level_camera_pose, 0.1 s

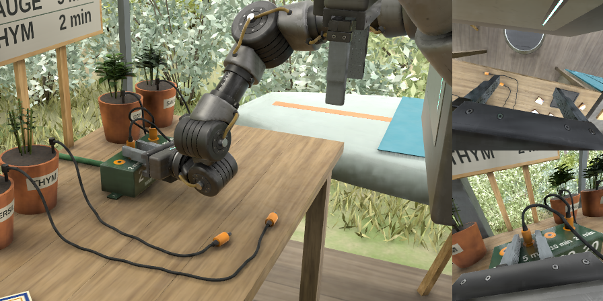R -181 488 1169, -80 4 60, 60 0 80, 31. L 150 202 710, 0 100 0, -38 0 -93, 110. Camera 562, 1 39 92, 100 -2 0
R455622542420504560560500580031 L538550427500600500462500407110

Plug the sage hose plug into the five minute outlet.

R455623542420504560560500580033 L537550428500600500462500407110
